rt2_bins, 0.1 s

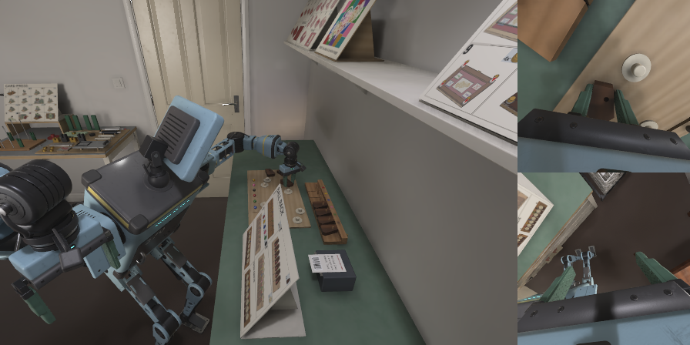R 376 -381 385, 0 0 -100, 0 -100 0, 110. L 378 641 24, -1 1 -100, -53 -85 0, 39. Base. Camera 794 -489 793, -41 76 -51, 88 47 0

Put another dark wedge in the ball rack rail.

0 128 128 128 128 128 128 0 128 128 128 128 128 128 189 128 128 128
